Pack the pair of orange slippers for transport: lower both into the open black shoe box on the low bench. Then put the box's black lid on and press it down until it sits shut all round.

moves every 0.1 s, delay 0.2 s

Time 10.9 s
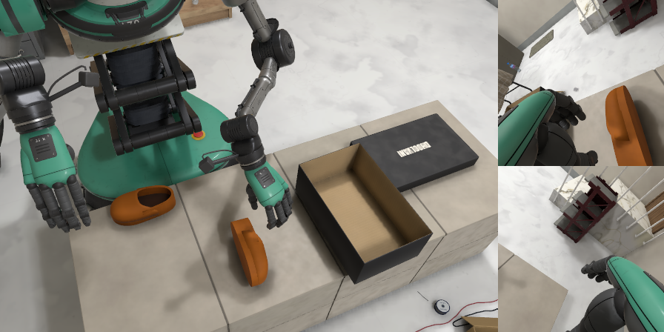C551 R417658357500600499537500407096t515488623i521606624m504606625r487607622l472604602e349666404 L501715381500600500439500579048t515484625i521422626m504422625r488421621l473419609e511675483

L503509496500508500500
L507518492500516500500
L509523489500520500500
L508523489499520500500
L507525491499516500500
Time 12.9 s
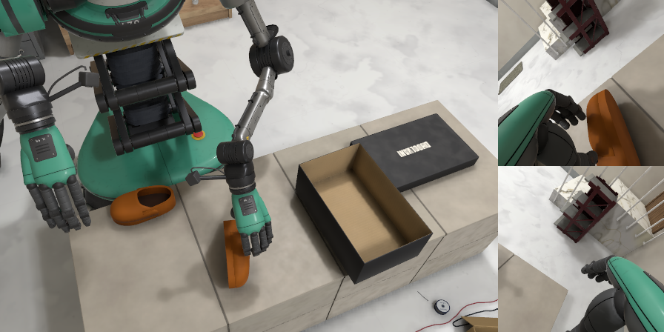C551 R417658357500600500537500407096t515488623i521606624m504606625r487607622l472604602e349666404 L490725371500600500469500595048t515484625i521422626m504422625r488421621l473419609e509675476

hold
L500495498500493500500t500503500i500497500m500497500r500497500l500497500
L499490495499485500500t500502500i500499500m500499500r500499500l500498500
L497489493498481501500t500507500i500494500m500494500r500494500l500494500
L497493494498480501500t500502500i500499500m500499500r500499500l500499500
L498496495498480501500t500506500i500494500m500494500r500494500l500497500
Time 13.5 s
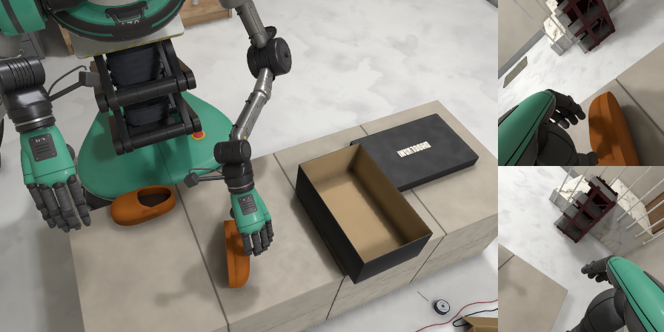C551 R417658357500600499537500407096t515488623i521606624m504606625r487607622l472604602e350666404 L491724370500600499463500593050t515486625i521420626m504420625r488420621l473418609e507676475

L498498495498480501500t500502500i500498500m500498500r500498500l500498500
L498499496498480501500t500505500i500494500m500494500r500494500l500494499
L498500496499481501500i500497500m500497500r500497500l500497500e488500486
L498499496498481501500t500505500i500495500m500495500r500495500e496496484
L498500495498481501500l500498500e499495482
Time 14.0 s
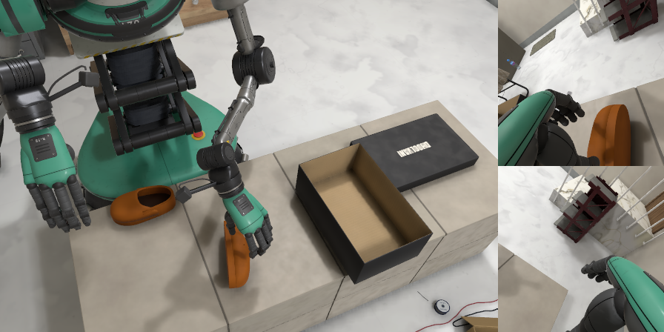C551 R417658357500600499537500407096t515488623i521606624m504606625r487607622l472604602e350666404 L490721367498600495434502575061t515491625i521415626m504415625r488414621l473413609e497679470

L498500495498480501500t500504500i500497500m500496500r500497500l500497499e497495481
L498500495499480501500t500504500i500497500m500497500r500497500l500495498e495495480
L498499495498480501500i500497500m500497500r500497500e490495482
L498500496498481501500t500504500i500496500m500497500r500496500l500496498
L498500496498481501500m500497500
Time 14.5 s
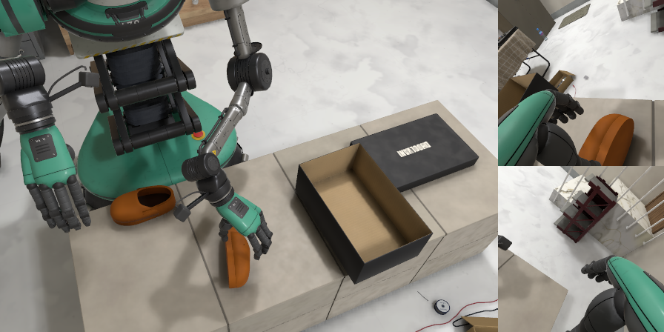C551 R417658357500600499537500407096t515488623i521606624m504606625r487607622l472604602e349666404 L489721364498600491411502545074t515498625i521409626m504408625r488408621l473408608e494677462

L498500496499481501500t500503500i500497500m500497500r500497500l499496498
L498500495499480501500r500498500
L498500495499480501500t500503500i500497500m500497500r500497500l499494498
L498500495498481501500e489491481
L498500496498482501500e495490481
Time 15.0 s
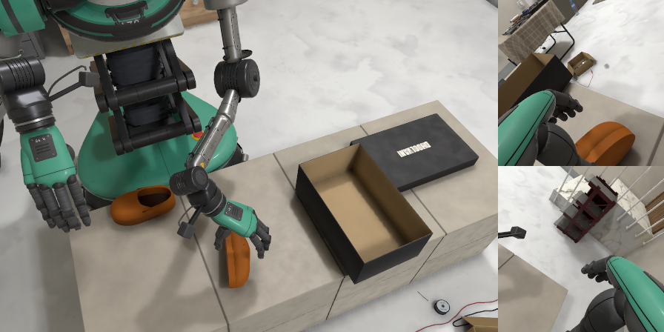C551 R417658357500600500537500407096t515488623i521606624m504606625r487607622l472604602e349666404 L488722362500599488401501513084t515503625i521404626m504404625r487404622l473406607e486675454

L499500497499488500500e498492487
hold
hold
hold
hold
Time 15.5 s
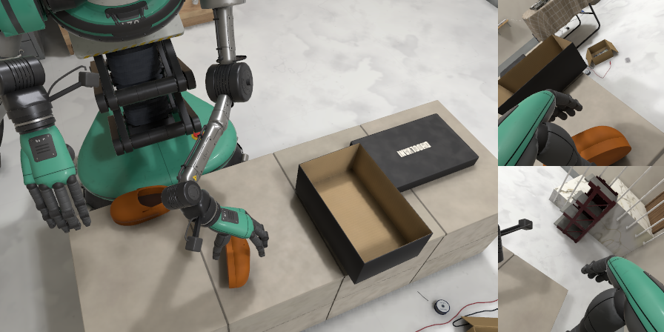C551 R417658357500600499537500407096t515488623i521606624m504606625r487607622l472604602e349666404 L487722360502599486401500488088t515505625i521402626m504402625r487402622l472401605e482671447

L499512500e505498498
L499524501500499500500e508496495
L500531501e507495494
L500529501e504495494
L500528500e502494494
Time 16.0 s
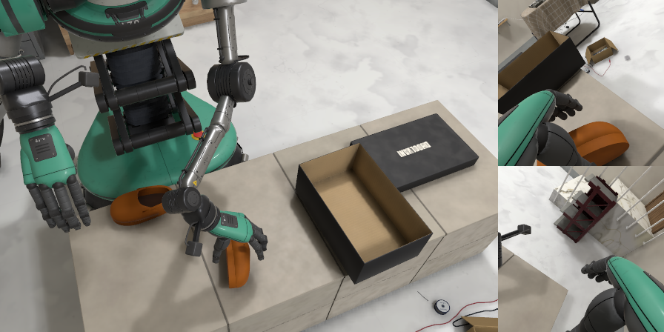C551 R417658357500600499537500407096t515488623i521606624m504606625r487607622l472604602e349666404 L487727360502599486401500488088t515505625i521402626m504402625r487402622l472401605e484670446

L500525500e500494493
L500516500e500496496
L500506500e500498499
hold
Lt500499500i500501500m500503500r500503500l500499500
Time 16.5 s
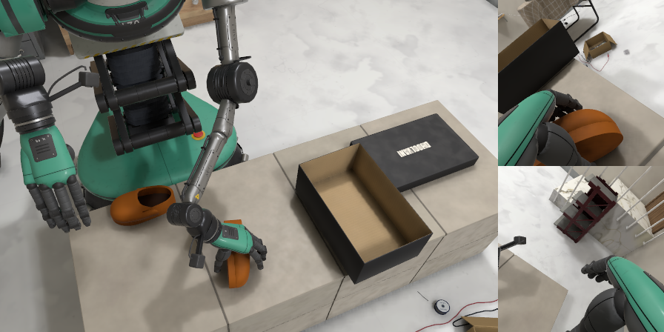C551 R417658357500600500537500407096t515488623i521606624m504606625r487607622l472604602e350666404 L487740360502599486401500488088t515505625i521402626m504402625r487402622l472401605e484668442

Lt500493500i500507500m500508500r500509500l500504502
Lt500489500i500511500m500512500r500512500l500508503
Lt500490500i500510500m500512500r500512500l500510504
Lt500491500i500510500m500512500r500512500l500509502
Lt500491500i500510500m500512500r500512500l500511501
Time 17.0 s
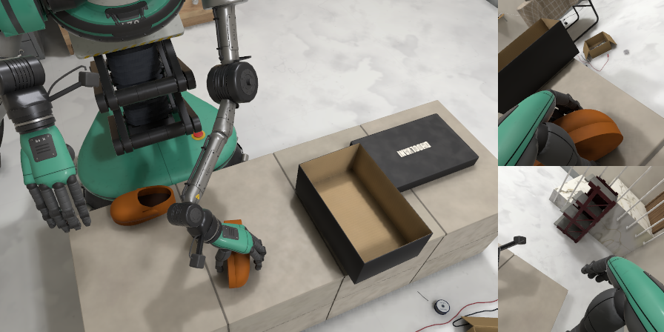C551 R417658357500600500537500407096t515488623i521606624m504606625r487607622l472604602e350666404 L487740360502599486401500488071t515497625i521410626m504411625r488412622l472407608e484668442

Lt500491500i500510500m500512500r500512500l500513500
Lt500497500i500511500m500505500r500498500l500511500
Lt500495499i500502499m500501499r500501500l500505500
Lt500478497i499507498m500504498r500503499
Lt502464491i499513496m501509497
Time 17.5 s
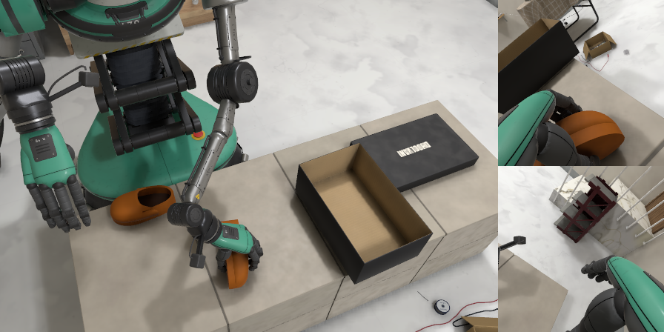C551 R417658357500600499537500407096t515488623i521606624m504606625r487607622l472604602e350666404 L487740360502599486401500488050t516490625i521425626m504424626r487421622l472424609e484668442

Lt502462490i499518496m501511497r501506499
Lt502461488i500523494m501517496r501506499l500501500
Li500524494m500518496r501507499l500506500
Lt501465489i500524494m500518496l500508500
Lt500469490i499519495m500514496r500505499l500506500
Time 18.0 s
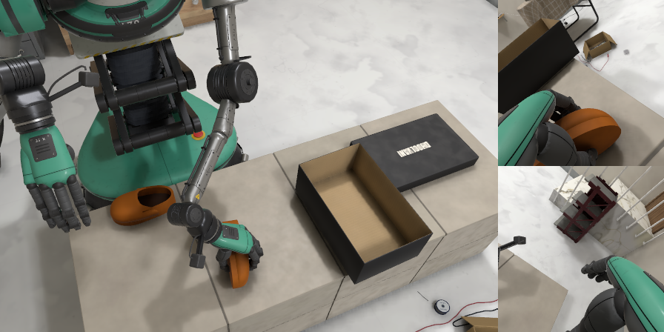C551 R417658357500600499537500407096t515488623i521606624m504606625r487607622l472604602e350666404 L487740360502599486401500488039t517481624i521427625m504426625r488424621l472425609e484668442

Lt499475493i499512497m501510497
Lt498482496i499507498m501507498r500502500
L502489501500501500500t499477494i500512497m501509497r500503500
L505469503t500475493i500513497m500510497
L514457509500503500500t501470492i500517496m500514497r500504499l500502500
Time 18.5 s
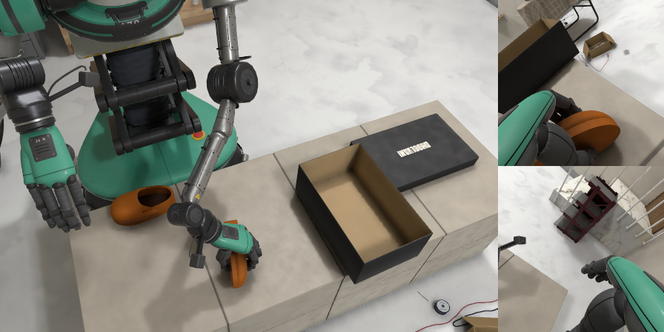C551 R417658357500600499537500407096t515488623i521606624m504606625r487607622l472604602e350666404 L487740360502599486401500488034t516479624i521431625m504430625r488428621l472432609e484668442

L527460517500507500500l500504500
L538470525500510500500e548505535
L542473527500512500500t500472492i499514496m501512496r500503500
L542473527500512500500t499477494i499510497m501510496r500502500
L542474527500511500500t499480496i499508498m501509497
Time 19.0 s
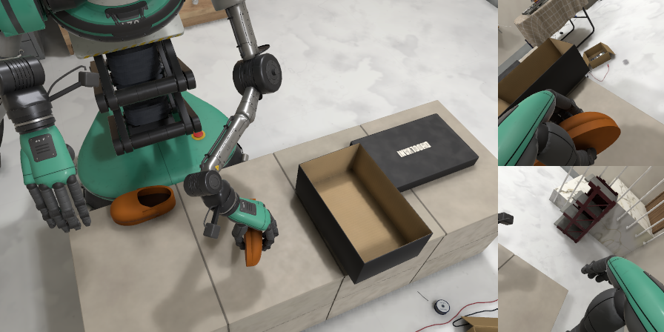C551 R417658357500600500537500407096t515488623i521606624m504606625r487607622l472604602e349666404 L499723368500599486400500498033t516480624i522433625m504431626r487429621l472435609e499671453

L542474527500511500500t499483496i499507498e542487538
L542474527501511500500t499484497m500508498e541482538
L542473527501512500500t499484497i500506499e538478539
L542473527500511500500e535475540
L542473527500511500500t499481496i500507498m500508497e533470541
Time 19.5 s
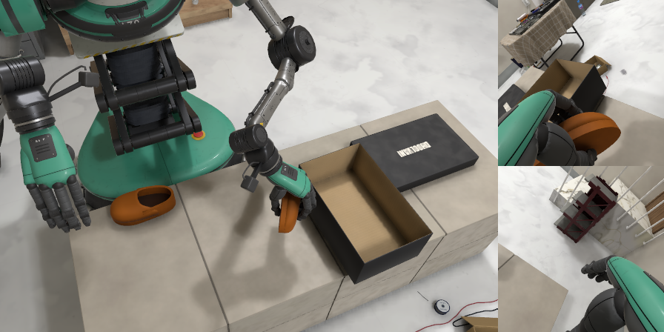C551 R417658357500600500537500407096t515488623i521606624m504606625r487607622l472604602e349666404 L519710381498599486402500518035t515481624i521432625m504431626r487429621l472436609e521666472

L542474528500511500500e531465541
L543477528501512500500e528458542
L543483529500513500500e525452542
L540498526500511500500t499478495i500509498m501509497e518456536
L533521522500508500500t499477495m501510497e509471525
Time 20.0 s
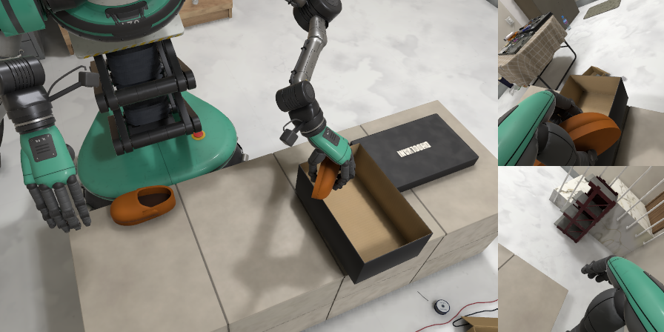C551 R417658357500600500537500407096t515488623i521606624m504606625r487607622l472604602e349666404 L540698395495599487407500538035t515482625i521432625m503431626r487429621l472436609e538650493

L522528514500505500500
L511518508
hold
L500500501
L499500500t499479495
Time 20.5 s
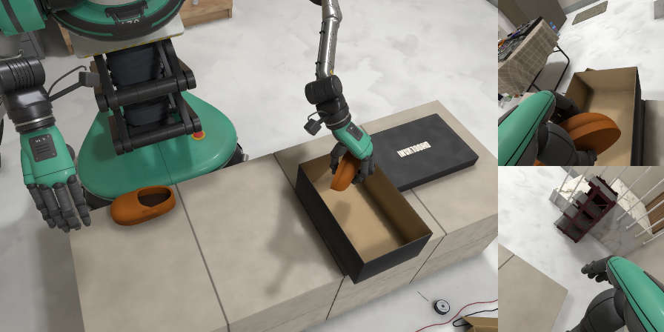C551 R417658357500600500537500407096t515488623i521606624m504606625r487607622l472604602e349665405 L552705402493599487412500548035t515481625i521432625m504431626r487429621l472436609e542638504

L500503500
L502515498
L503530496
L502540497
L500541499
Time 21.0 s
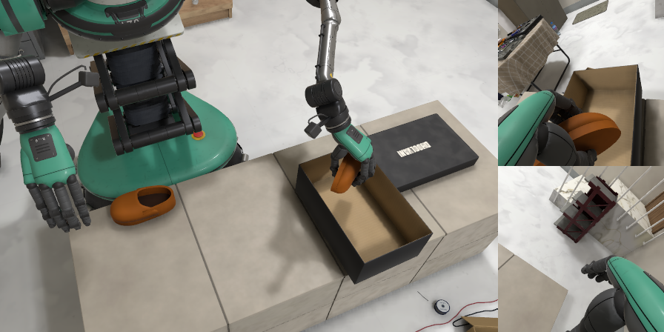C551 R417658357500600499537500407096t515488623i521606624m504606625r487607622l472604602e349665405 L552709402493599487412500548035t515482624i521432625m504431626r487429621l472436609e542639503

L499542501
L499541501
L500535501
L500528500
L500522500e495510494
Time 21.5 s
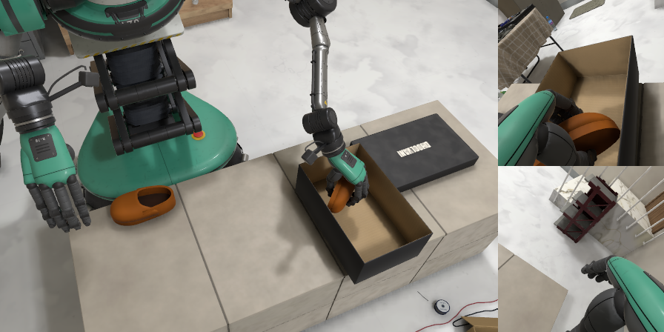C551 R417658357500600499537500407096t515488623i521606624m504606625r487607622l472604602e349665405 L553730401493599487412500548035t515482624i521432625m504431626r487429621l472436609e536651500

L499518500t499484497i500506499m500508497r500502500
L500510500t500495499i500502499m500503499r500501500
Lt500501500i500499500m500499500r500499500l500499500
Lt500501500i500499500m500499500l500498500
Lt500501500i500498500m500498500r500498500l500497500
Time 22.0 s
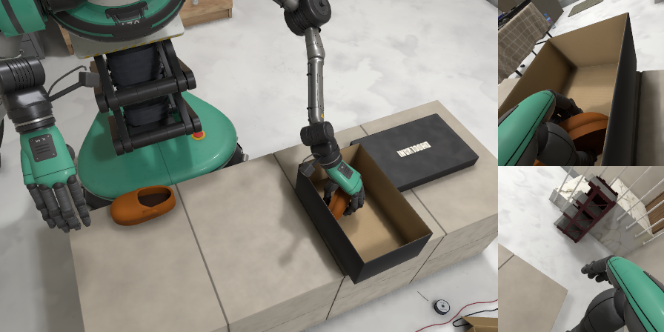C551 R417658357500600499537500407096t515488623i521606624m504606625r487607622l472604602e350666404 L553739401493599487412500547037t515483624i521432625m504431626r487429622l472436609e533656498

L500500500501500500500t500501500i500498500m500498500r500497500l500497500
Lt500503500i500493500m500493500r500494500l500493500
Lt500508499i500486500m500487499r500489500l500485500
Lt500513499i500484500m500483499r500485500l500480500
Lt500514500i500484500m500484499r500484500l500482499
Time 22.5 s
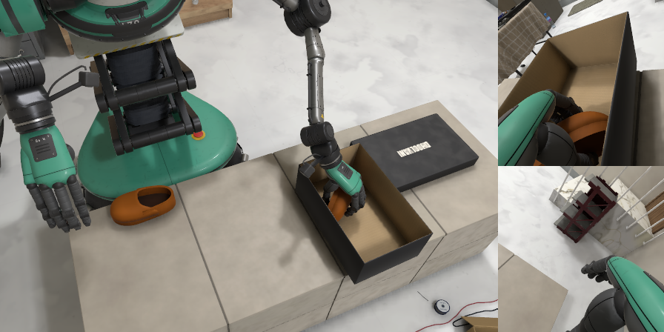C551 R417658357500600500537500407096t515488623i521606624m504606625r487607622l472604602e350666404 L553739401493599488412500547047t515487625i521426625m504425626r487423622l472430609e532657498

Lt500508500r500490500l501489498
Ll501494498
Lt500499500l500496498
hold
hold
L500477500
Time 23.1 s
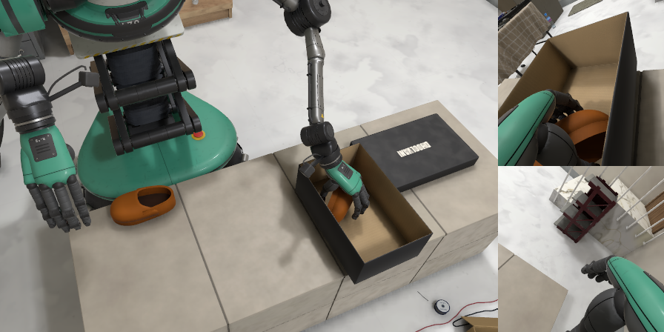C551 R417658357500600499537500407096t515488623i521606624m504606625r487607622l472604602e350666404 L553739401493599488412500548078t515500624i522407625m504406625r487407622l473408608e532657498

L500455500
L499440500499500500500
L495443501t500502500i499497500m500498500r500497500l499495498e517469509
L483449500501503500500
L469459500501505500500t500502500
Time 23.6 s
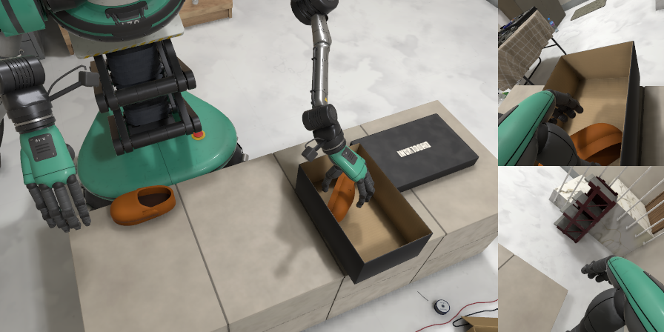C551 R417658357500600499537500407096t515488623i521606624m504606625r487607622l472604602e350666404 L553722401494599487412501547078t515500624i522407625m504406625r487406622l473408608e537650501

L453478501502508500500t500505500i500496500m500496500r500496500l500494497
L446494501502509500500t500502500i500498500m500498500r500498500l500496498
L442504501502510500500t500507499i500496500m500493500r500493500l500493497
L442507501501510499500t500502500m500498500r500498500l499496498
L442508501501510499500t500507499i500494499m500493500r500493500l499493497e488521492
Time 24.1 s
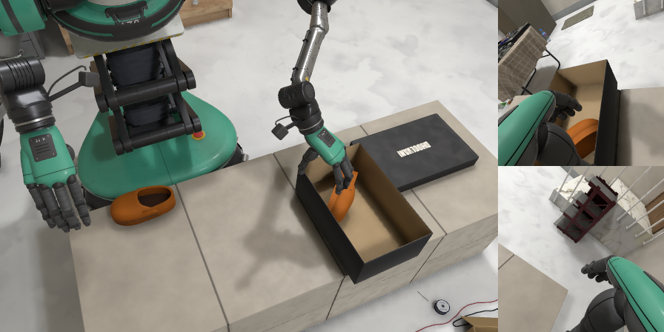C551 R417658357500600500537500407096t515488623i521606624m504606625r487607622l472604602e349666404 L534709402494599490418500557087t515504624i521402625m504402625r487401622l473404606e540644503

L442508501501510499500t500505499i500494499m500495500l499494497
L442507501502510499500
L442508502502510500500
L442508501501510500500
L442508501501509499500e478525486
